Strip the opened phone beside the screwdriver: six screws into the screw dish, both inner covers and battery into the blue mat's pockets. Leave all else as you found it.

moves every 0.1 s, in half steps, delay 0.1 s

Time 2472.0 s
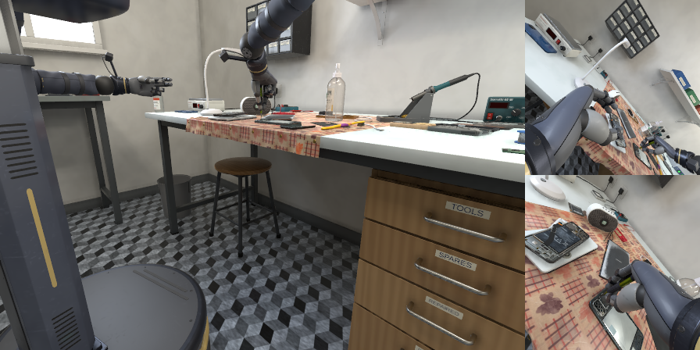C517 R497508496504599514527486595000t515539624i524559625m506550624r490543556l478542551e526434401 L403486529597500475475500403035t515478624i524428625m506428625r490460566l478461559e312483448

R502518497499472502500
R502518497497476501500
R501518498497478501500
R501518498497482501500
R502518497497486501500t501516493i498487495m500502501
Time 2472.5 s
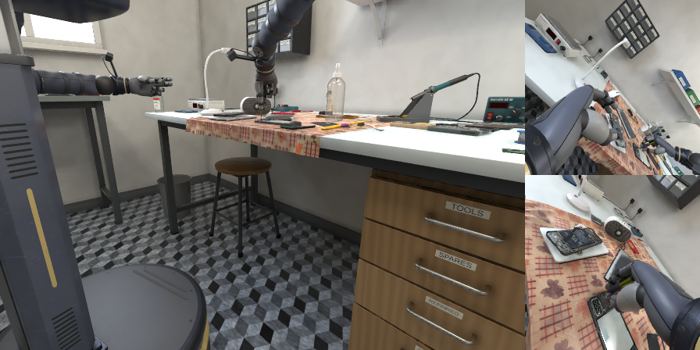C517 R498508496500599514502486599000t515539624i524559625m506550624r490543556l478542551e528429400 L403486529597500475475500403035t515478624i524428625m506428625r490460566l478461559e312483448

R502518497499490502500
hold
hold
hold
hold
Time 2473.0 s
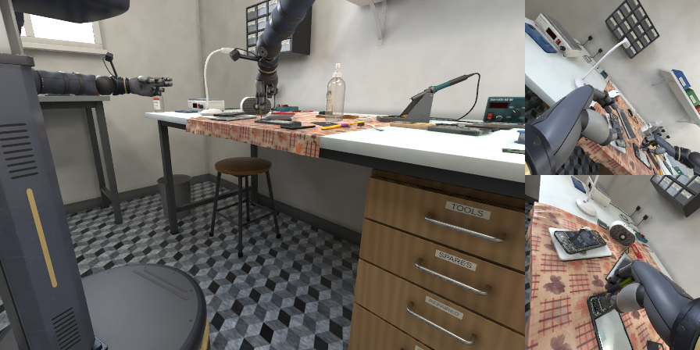C517 R498508496499599515495485599000t515540623i525558625m506551624r490543556l478542551e528426400 L403486529597500475475500403035t515478624i524428625m506428625r490460566l478461559e312483448

hold
hold
hold
hold
R500514500t501508497i498493497m500500501
R499510502497504501500t501500500i500499500m500499500
